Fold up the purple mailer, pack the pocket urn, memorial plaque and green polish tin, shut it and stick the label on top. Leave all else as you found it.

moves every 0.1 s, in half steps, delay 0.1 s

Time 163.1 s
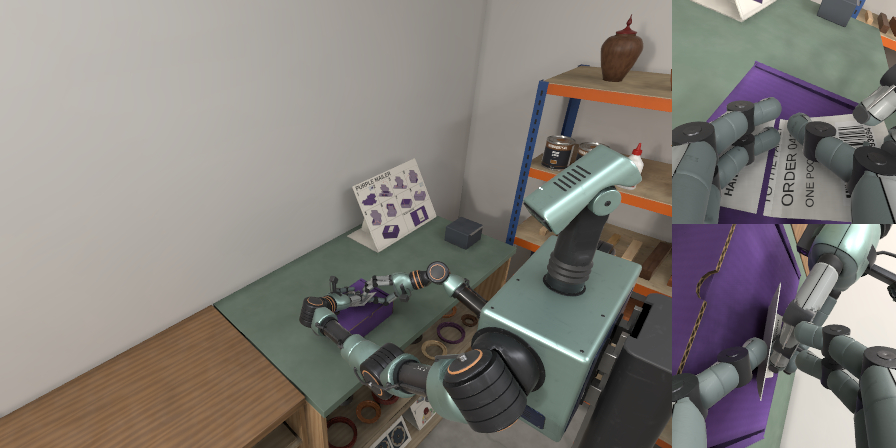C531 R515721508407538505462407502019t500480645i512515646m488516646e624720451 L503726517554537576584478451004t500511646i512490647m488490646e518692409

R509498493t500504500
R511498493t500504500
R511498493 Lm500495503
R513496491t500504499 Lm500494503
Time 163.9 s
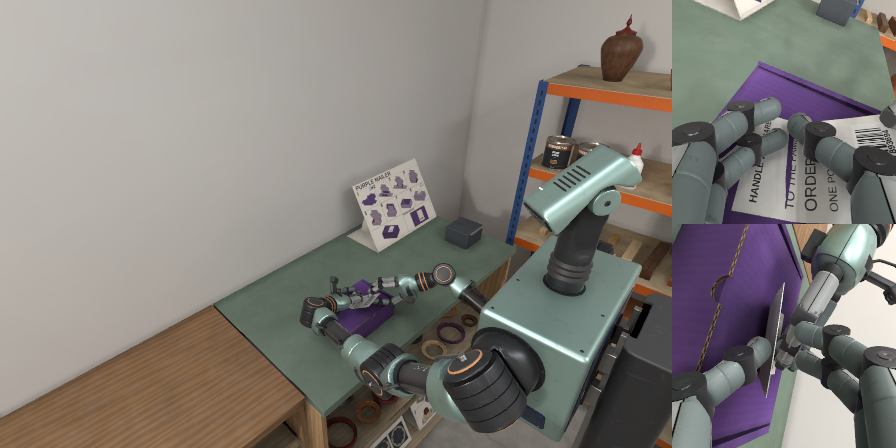C531 R519721505407538505462407502016t500482647i512515646m488516646e629720449 L504727517554537576584478450001t500511646i512490647m488495645e518692409

R551496488 Lm500487505
R535496492t500503498 Lm500487504
R512500497t500499500 Lm500488504
Lm500489503
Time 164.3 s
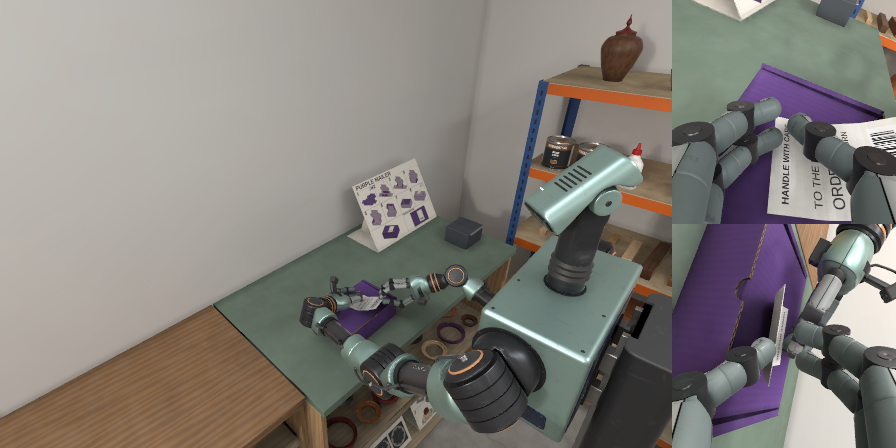C531 R528721503407537505463407502013t500486645i512515646m488516646e639720449 L504727516554537576584478450003t500511646i512490647m488492646e518692409

R498500500t500498501 Lm500489503
hold
Rt500499500
Rt500499500 L501496488502502504500t500506500i500495500m500481503
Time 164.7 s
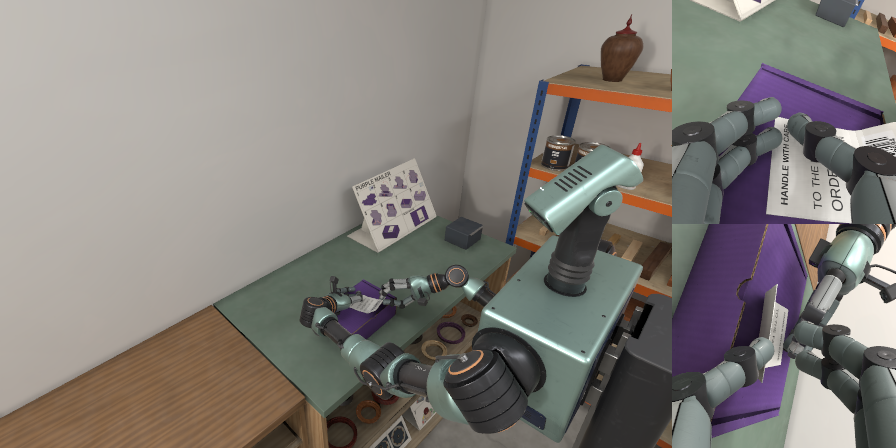C531 R528721503407537505463407502014t500484645i512515646m488516646e639720449 L504727517554537576584478450003t500511646i512490647m488492646e518692409

L501476468511510513500m500480503
L502466447523518524500m500483502
L511474434532524533500m500499500
L521492431536526534500m500509498
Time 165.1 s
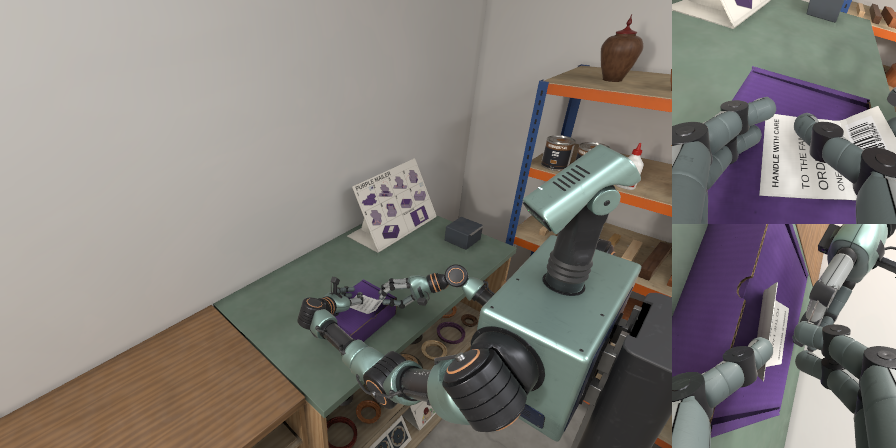C531 R528721504407538505462407502015t500483645i512515646m488516646e639720449 L504723511556536575582490443020t500516646i512486647m488474649e521698404

L522498429538528536500m500511498
L519502438538530536500m500508498
L520506447538530536500
L524514461538528536500
